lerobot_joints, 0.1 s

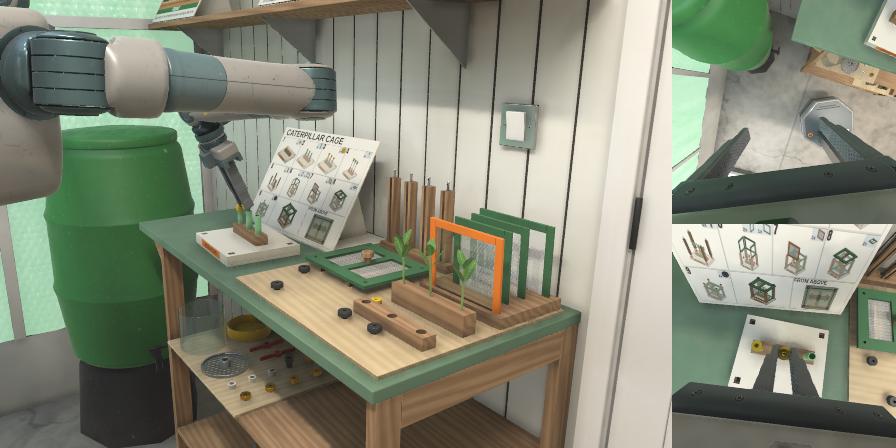R joints 85 23 -97 110 -120 94 -66, 620 -86 121, 38 -18 -91, -43 -90 0, 21. L joints 110 78 -83 128 -69 108 -127, 397 420 339, 0 0 -100, 0 -100 0, 128. Torso joints 783. Base. Camera -484 -1012 456, 83 50 -26, 52 -86 0
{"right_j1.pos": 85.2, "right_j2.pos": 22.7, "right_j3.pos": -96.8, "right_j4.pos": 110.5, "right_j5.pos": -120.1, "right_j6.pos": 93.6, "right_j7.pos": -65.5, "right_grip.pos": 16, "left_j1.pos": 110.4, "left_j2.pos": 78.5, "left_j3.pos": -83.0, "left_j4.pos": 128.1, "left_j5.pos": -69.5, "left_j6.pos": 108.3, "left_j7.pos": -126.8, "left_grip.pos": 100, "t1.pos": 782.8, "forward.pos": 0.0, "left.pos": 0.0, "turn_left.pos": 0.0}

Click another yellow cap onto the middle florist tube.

{"right_j1.pos": 85.2, "right_j2.pos": 22.8, "right_j3.pos": -96.8, "right_j4.pos": 110.7, "right_j5.pos": -120.1, "right_j6.pos": 93.6, "right_j7.pos": -65.5, "right_grip.pos": 9, "left_j1.pos": 110.4, "left_j2.pos": 78.5, "left_j3.pos": -83.0, "left_j4.pos": 128.1, "left_j5.pos": -69.5, "left_j6.pos": 108.3, "left_j7.pos": -126.8, "left_grip.pos": 100, "t1.pos": 782.8, "forward.pos": 0.0, "left.pos": 0.0, "turn_left.pos": 0.0}
